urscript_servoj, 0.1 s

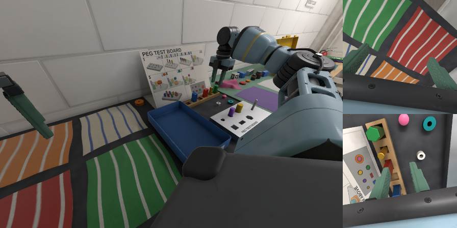R joints 52 101 -8 69 96 -103 -93, 359 -723 119, 1 -1 -100, -94 33 -1, 37. L joints 155 11 -82 88 120 -104 82, 432 -2 239, 0 0 -100, 0 100 0, 110. Torso joints 293. Base. Head -54 37. Camera 199 -71 368, 46 -65 -60, -81 -58 0
servoj([0.9108, 1.7590, -0.1326, 1.2092, 1.6685, -1.7946, -1.6220]) # right
rq_move(169) # right
servoj([2.7038, 0.1944, -1.4366, 1.5275, 2.0998, -1.8068, 1.4350]) # left
rq_move(0) # left
set_torso([0.293])
set_base([0.000, 0.000, 0.0000])
set_head([-0.9508, 0.6493])

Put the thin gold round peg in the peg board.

servoj([0.6129, 1.7902, 0.0890, 1.0994, 1.7171, -1.7510, -1.6786]) # right
servoj([2.7027, 0.1953, -1.4369, 1.5284, 2.0997, -1.8062, 1.4348]) # left
set_head([-0.9487, 0.6498])
